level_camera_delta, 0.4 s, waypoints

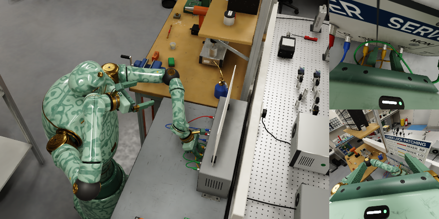R -101 910 899, 76 29 58, 58 8 -81, 110. L 161 1408 955, 52 84 -18, -30 -2 -95, 34. Base. Camera 1475, -1 75 67, 100 1 0

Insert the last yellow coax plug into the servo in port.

R500500500 L469448517499500498500 B500500500
